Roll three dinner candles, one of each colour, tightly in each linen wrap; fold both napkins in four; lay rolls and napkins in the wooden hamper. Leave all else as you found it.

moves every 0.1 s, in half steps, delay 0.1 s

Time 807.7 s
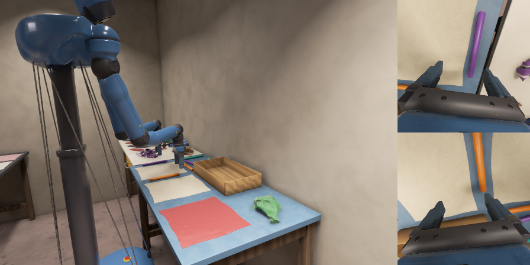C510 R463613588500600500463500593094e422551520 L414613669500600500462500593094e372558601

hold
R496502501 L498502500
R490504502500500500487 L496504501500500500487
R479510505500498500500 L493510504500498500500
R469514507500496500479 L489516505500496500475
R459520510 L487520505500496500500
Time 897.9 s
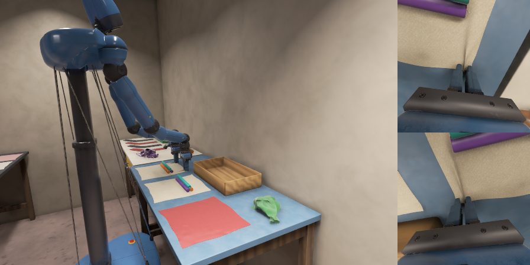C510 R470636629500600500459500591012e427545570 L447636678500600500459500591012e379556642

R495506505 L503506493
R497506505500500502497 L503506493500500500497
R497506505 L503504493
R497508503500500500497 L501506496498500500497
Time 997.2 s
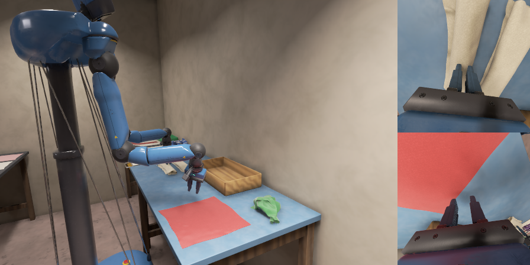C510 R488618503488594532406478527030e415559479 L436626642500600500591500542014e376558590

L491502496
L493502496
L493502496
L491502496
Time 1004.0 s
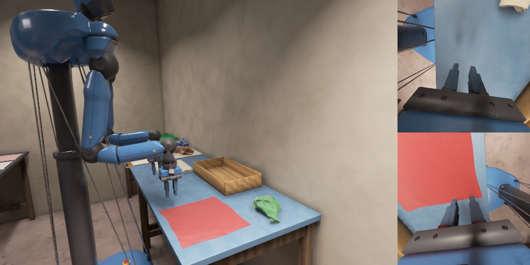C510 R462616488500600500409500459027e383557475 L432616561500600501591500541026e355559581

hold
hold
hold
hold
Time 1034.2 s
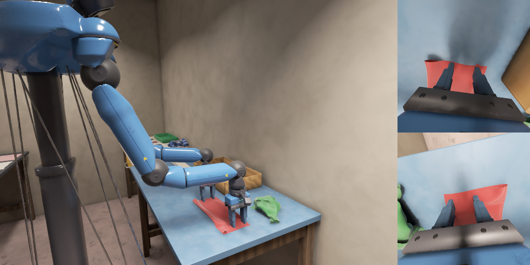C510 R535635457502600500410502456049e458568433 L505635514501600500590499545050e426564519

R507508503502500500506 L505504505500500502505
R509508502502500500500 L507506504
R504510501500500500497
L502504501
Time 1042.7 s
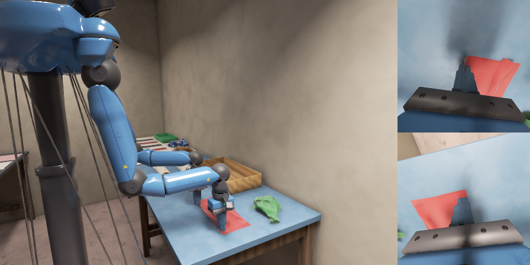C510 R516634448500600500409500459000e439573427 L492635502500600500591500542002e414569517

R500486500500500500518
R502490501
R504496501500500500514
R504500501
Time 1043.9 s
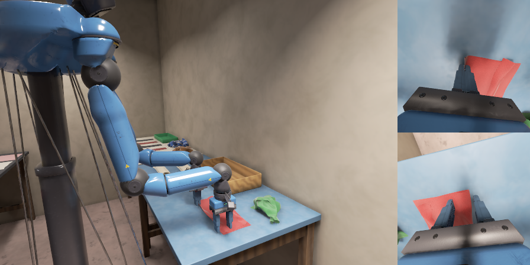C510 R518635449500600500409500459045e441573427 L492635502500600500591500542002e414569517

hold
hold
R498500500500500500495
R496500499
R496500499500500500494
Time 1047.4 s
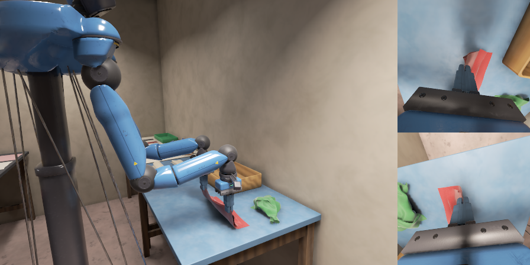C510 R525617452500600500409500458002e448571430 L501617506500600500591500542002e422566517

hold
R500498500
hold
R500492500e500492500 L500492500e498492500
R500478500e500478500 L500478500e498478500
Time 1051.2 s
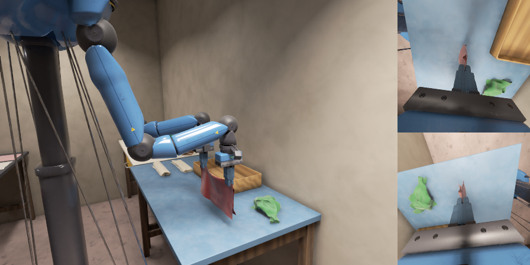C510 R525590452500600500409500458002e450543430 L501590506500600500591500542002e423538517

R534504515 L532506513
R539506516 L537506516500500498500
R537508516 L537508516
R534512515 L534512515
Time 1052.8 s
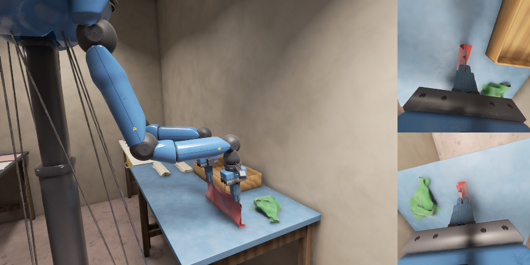C510 R532609455509599504410510459002e450543430 L507608509510599504590489541002e423538517

R471526488504500489500 L471526488504500489500
R471526488506500488500 L471528490504500489500
R473526488506500488500 L473526488506500488500
R473528488506500488500 L473526490506500488500
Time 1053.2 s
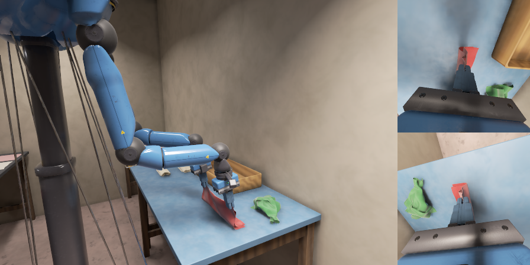C510 R525614452518598507411519459002e439546427 L501615506518598507589481541002e413542517

R473528490505500486500 L473528490505500486500
R475528489505500486500 L473528490505500486500
R475526489505500486500 L473528488505500486500
R473526490507500486500 L475528489505500486500
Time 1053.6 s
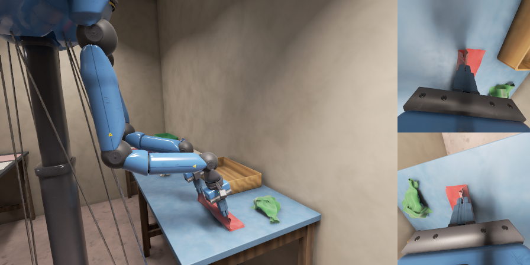C510 R520621450527596511413529460002e428547424 L495621504528596511587470540002e404545517

R473526490507500484500 L473526490505500485500
R473526488507500484500 L473524488507500484500
R471524488505500485500 L473524488507500484500
R471524488505502485500 L473524488507500484500
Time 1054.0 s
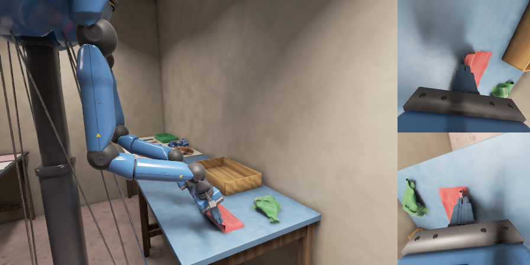C510 R514627448537591516417541462002e418547421 L490626501538591515583459539002e396546518

R475522489507500486500 L473522492505500486500
R477518491506500488500 L478516493504500489500
R484510493504500491500 L484512493502500491500
R491506498503500493500 L491508496503500495500
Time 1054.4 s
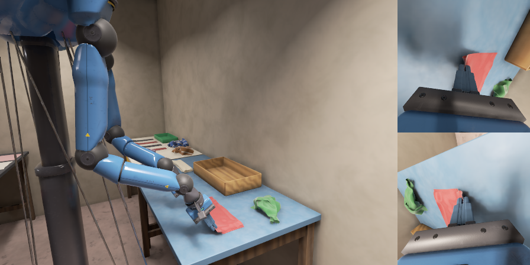C510 R508631445547586519422550464002e410546420 L484631499547586519578449537002e391547519

R498504499 L495504497501500498500
hold
hold
hold
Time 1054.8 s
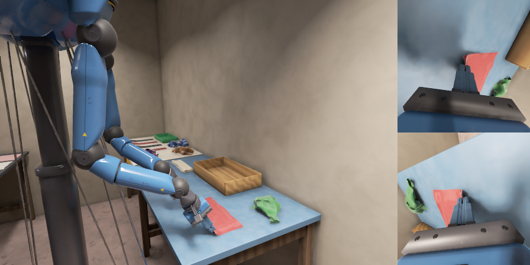C510 R507632445549585520423553465002e408546420 L483632498550585520576447536002e390547519

R498498500500500500510 L500500502500500500507
R498498500500500500507
R500500500
hold
hold
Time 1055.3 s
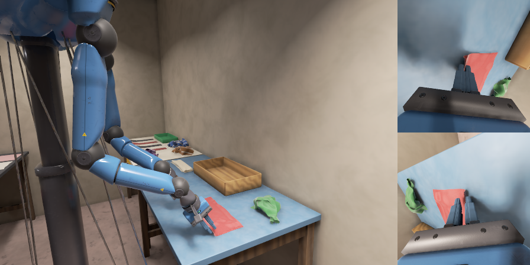C510 R507632445549585520423553465012e408546419 L483632499550585520577447536008e390547519

hold
R500498500500500500508 L500498500500500500508
R500496502 L500496500
R500496502 L500496500
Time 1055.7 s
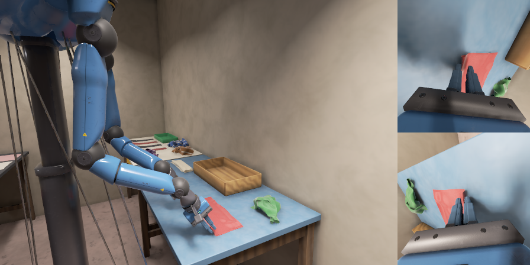C510 R507632445549585520423553465008e408546420 L483632499550585520577447536016e390547519

R500496500 L500496500
hold
hold
hold
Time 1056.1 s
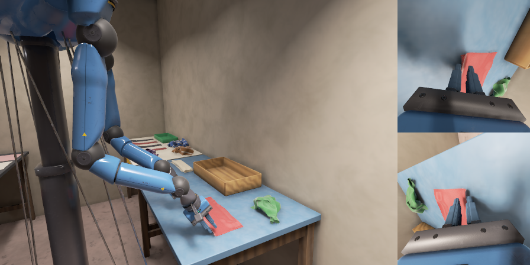C510 R507631445549585520423553465016e408546419 L483632499550585520577447536016e390547520

R493498497 L493498497
R484496493 L484494493500500502500
R475488489497500505500 L473486492499500506500
R470478486496502511500 L467478491496500509500
R473468490496506517500 L465470498493498514500
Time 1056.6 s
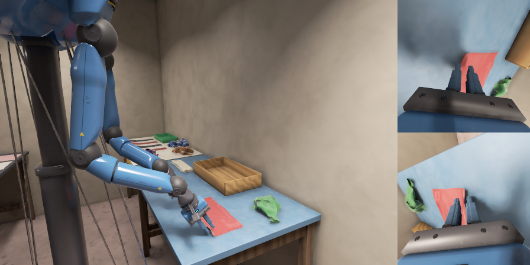C510 R504630444548586519422552464016e405545419 L480630498548586519578449536016e387547521

R482462494495512522503 L469464507490494521503
R496462499497518521500 L475464516488488519500
R510462508501522520504 L483464523487484515504
R524464515502526518500 L486468530489478513500
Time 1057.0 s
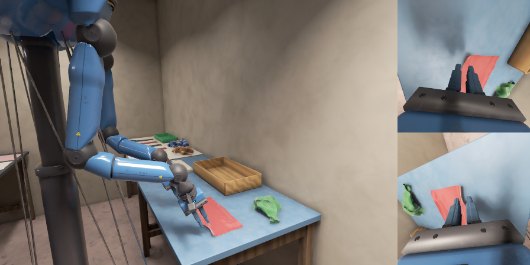C510 R500623442536592513413539470016e404545418 L473623499536592515581461543016e382547523

R531466517504530516500 L488470536490474511506
R533468519503534514500 L488470538490474509500
R534466521505534511505 L490470537491474506503
R534466521505532511500 L490472535491472506500
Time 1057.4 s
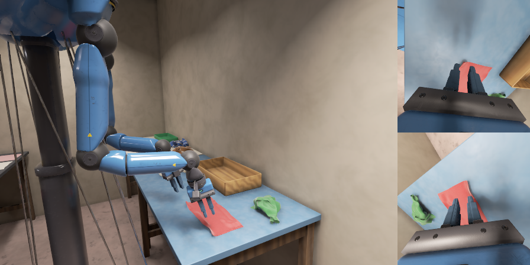C510 R506615446528596508404528492020e413546420 L470616506526596512575472560022e380547524

R531466519505532513500 L488472536489472507500
R531466519505532513500 L490470537489472507500
R534468521505532513504 L490470535491474506504
R534470521503532514500 L490474535491474506500
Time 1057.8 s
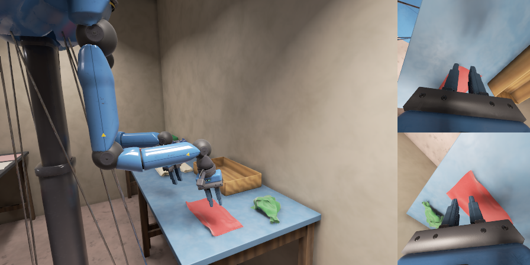C510 R513607450521598506403519517025e425547423 L467609514519598509561481577025e378547524

R532470521503534512500 L490476535492474508500
R532474521502534510500 L491478533494476508500
R531480519502534510500 L493484532495478505500
R531484519502534508500 L493488532495480505500
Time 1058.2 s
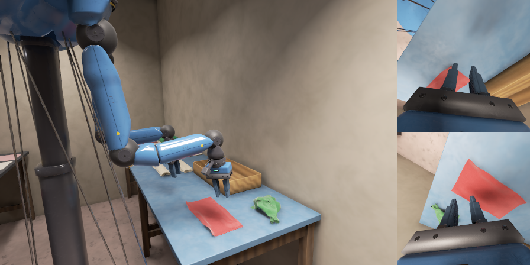C510 R520601455513599504410510542029e437546427 L465604522512599506546489588029e378547523

R532486521501534506500 L495490532497480505500
R532488521501534506500 L495492532497480505500
R532488521499534506500 L493494530497480505500
R530488522499534506500 L493492530497480507500
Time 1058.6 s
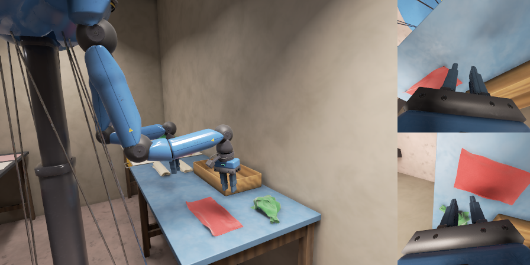C510 R527598459509600502423505564029e447544431 L464601529508600504532494595029e380547522

R530486522499534506500 L495492530497482507500
R531488519501534506500 L495492530497482505500
R531488519501534506500 L493492530497480505500
R527488518499532506500 L494492528497482505500
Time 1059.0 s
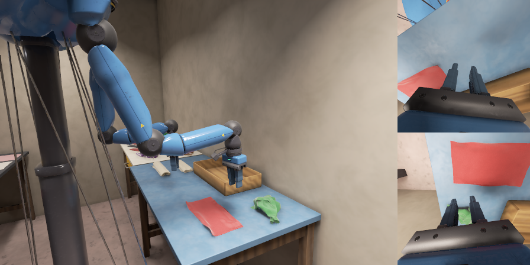C510 R534596464504600501443502582029e457540435 L463600536503600502518498598029e382547522

R523490517499526504500 L495494524497486505500
R517494510500518502500 L497496515499490502500
R510496506500510502500 L498498509500494502500
R505496503500506502500 L497498505
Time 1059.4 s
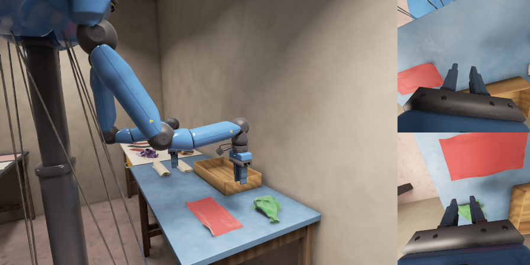C510 R539594467500600500460500592029e465536438 L462599541500600500507500600029e384547523

hold
hold
hold
hold
R503498505501500498500
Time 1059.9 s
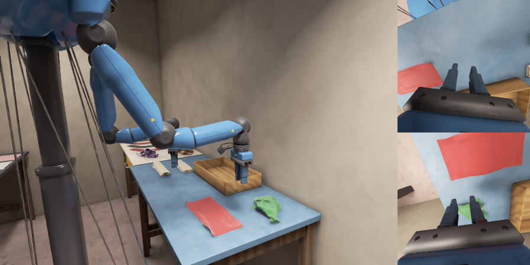C510 R540594468499600500463500593029e466536439 L462598541500600500506500600029e384547523

R511498512503500493511
R521494522504498489500
R530492532505498486521
R538490540507500484500
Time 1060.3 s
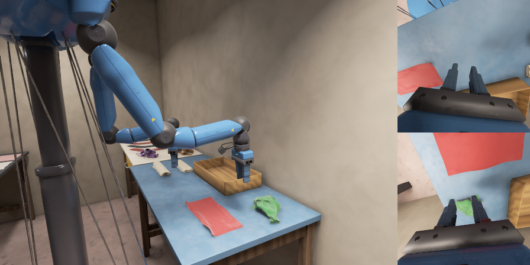C510 R543593471505600502462500592045e466535439 L461598541500600500506500600029e384547523

R541488544508500482510
R541488542508500482500
R533490535507500484500
R524492525506500488500
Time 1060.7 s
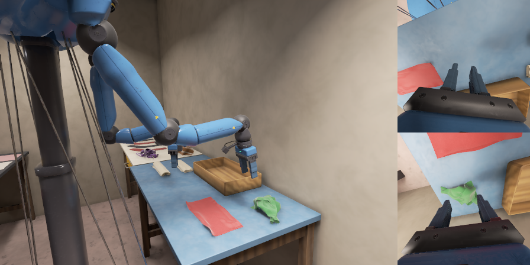C510 R552591481518598507462500593060e469533442 L462599541500600500506500600029e384547523

R516496515503500493500
R506498507501500496500
hold
hold
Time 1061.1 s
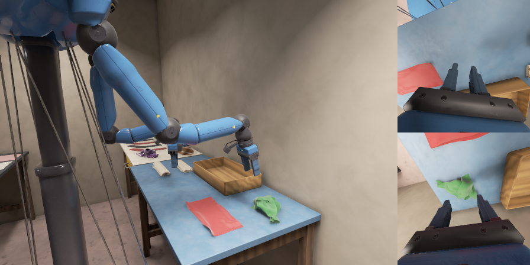C510 R555590483523597509462500593060e469532444 L462599541500600500506500600029e384547523

hold
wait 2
R500508500e500508500 L500508500e500508500
R500522500e500522500 L500522500e500522500
R500538500e500536500 L500536500e500536500
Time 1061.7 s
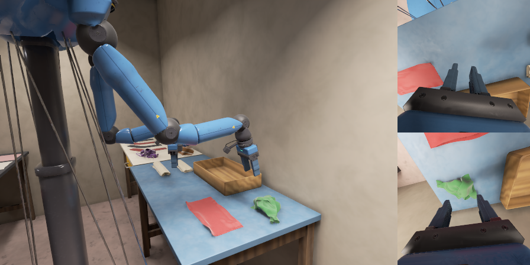C510 R555590483523597509462500593060e469533444 L462599541500600500506500600029e384548523

R500548500e500542500 L500548500e500542500
R500550500e500542500 L500550500e500542500
R500546500e500540500 L500546500e500540500
R500540500e500540500 L500540500e500540500
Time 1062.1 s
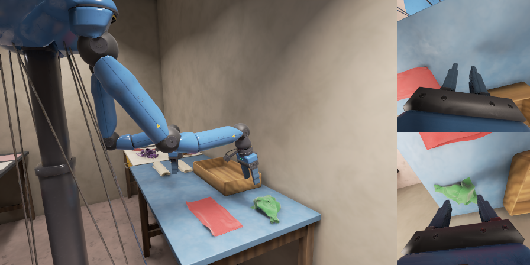C510 R555601483523597509462500593060e469542444 L462609541500600500506500600029e384556523

R500536500e500540500 L500538498e500540500
R500538500e500540500 L500538498e500540500
R500540500e500540500 L500538500e500540500
R500534500e500540500 L500534502e500540500
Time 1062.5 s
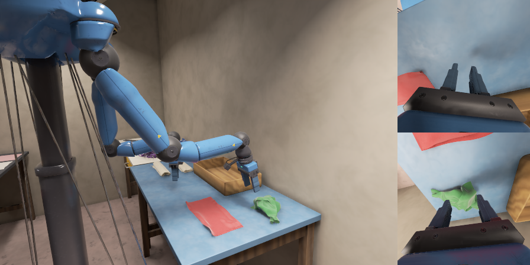C510 R555610483523597509462500593060e469551444 L462618541500600500506500600029e384565523

R500522500e500538500 L500522500e502538500
L500508500
hold
hold
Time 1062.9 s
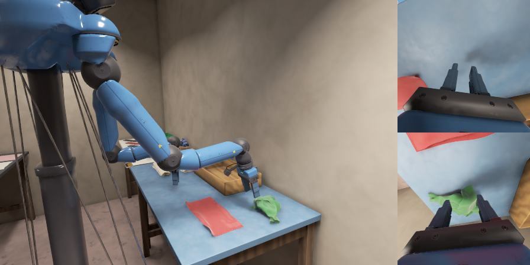C510 R555615484523597509462500593060e469558444 L462623541500600500506500600029e384572523

hold
hold
R499508502500500500497
R499514504500500500494
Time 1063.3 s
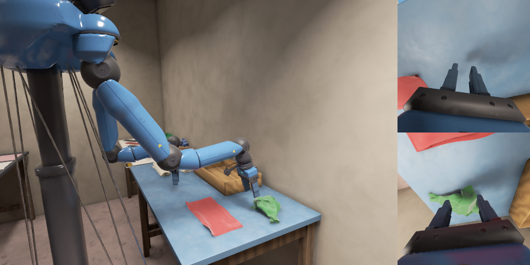C510 R555615483523597509462500593060e469557444 L462623541500600500506500600029e384572523

R499524506
R500530510
R499536513500500500494
R499538513
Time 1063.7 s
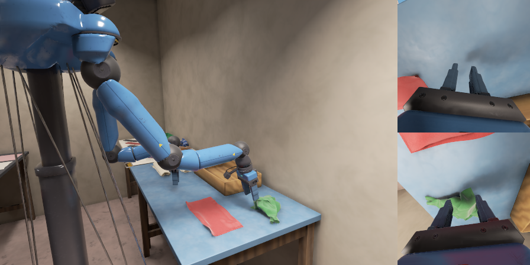C510 R555620485523597509462500593054e470557445 L462623541500600500506500600029e384572523

R500538510500500500494
R502536510
R504536509
R508534508
